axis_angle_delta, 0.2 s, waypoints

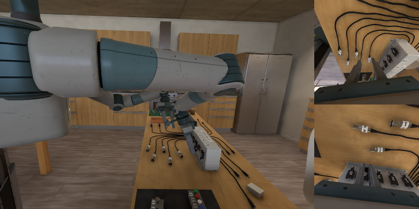R 679 -84 54, 28 -17 -95, 52 85 0, 14. L 674 112 124, -16 -56 -82, 96 -28 0, 40. Base. Camera 134 -562 453, 53 82 -21, 84 -54 3

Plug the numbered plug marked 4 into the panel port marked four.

right position: -0.8 0.3 1.4; rotation: 0.52 0.85 0.00 12.5; gripper: 1.0
left position: -1.4 -2.0 -1.0; rotation: -0.76 0.36 -0.55 5.2
base: 0.0 0.0 0.0
